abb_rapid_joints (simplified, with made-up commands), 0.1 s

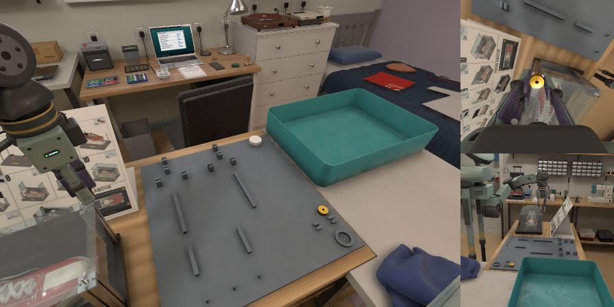R joints -78 113 65 115 58 100 -149, 593 79 212, 0 -1 -100, -98 -22 0, 24. Torso joints 617. Base. Head -29 41. Camera 230 -41 534, 66 -36 -66, -48 -88 0
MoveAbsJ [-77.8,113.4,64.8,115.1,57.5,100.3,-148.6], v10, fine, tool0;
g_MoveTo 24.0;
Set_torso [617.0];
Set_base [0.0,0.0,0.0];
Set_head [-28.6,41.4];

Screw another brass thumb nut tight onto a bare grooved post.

MoveAbsJ [-79.2,112.4,65.2,115.8,58.4,100.1,-147.5], v100, fine, tool0;
g_MoveTo 14.3;
